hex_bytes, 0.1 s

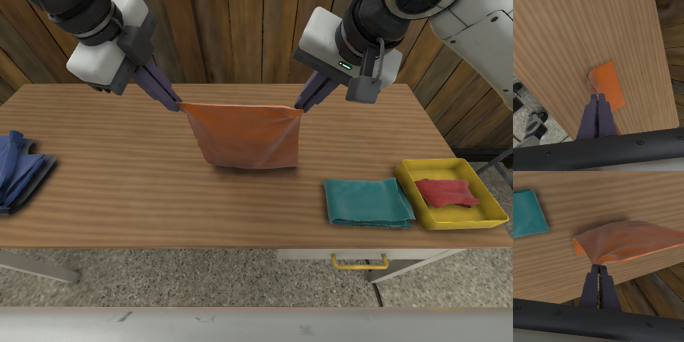R 93 275 359, -19 88 44, -91 -33 26, 4. L -164 274 360, 19 93 32, 30 -36 88, 3. Base. Head 0 55. Camera 1351, 0 81 58, 100 0 0

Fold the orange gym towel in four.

8807C681D80B81B805FA67E078082D8297EE804FAF800800800800800
